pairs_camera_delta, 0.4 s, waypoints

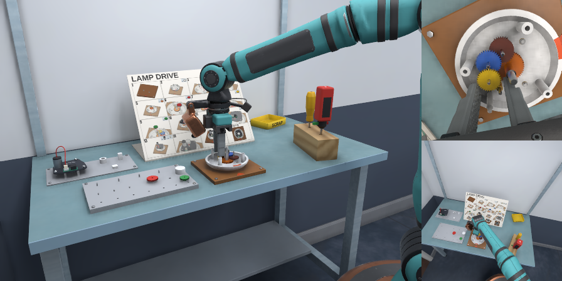R 27 30 1033, 3 95 32, 27 30 -92, 29. Base. Camera 410, -3 -95 -32

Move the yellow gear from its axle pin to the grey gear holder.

position x=+0 y=+0 z=+0 grip=-29 | base forward=+0 left=+0 turn_left=+0.0
